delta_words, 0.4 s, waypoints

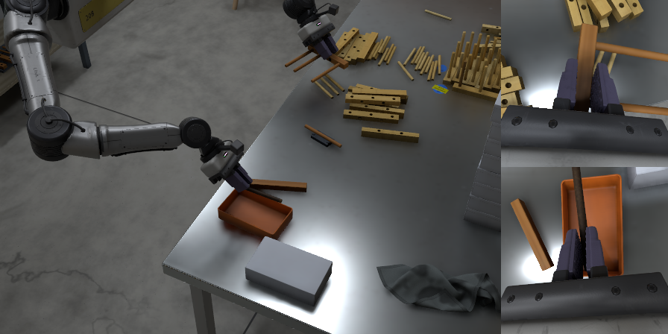R -57 1171 1146, 64 70 -32, -44 0 -90, 8. L 200 1177 1698, 52 64 -56, -73 0 -68, 19. Base. Camera 1276, -2 70 72, 100 3 0

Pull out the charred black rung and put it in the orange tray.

R left 1 down 12 near 3 tipaway 0 close 8 L away 1 ccw 1 close 19 B500500500
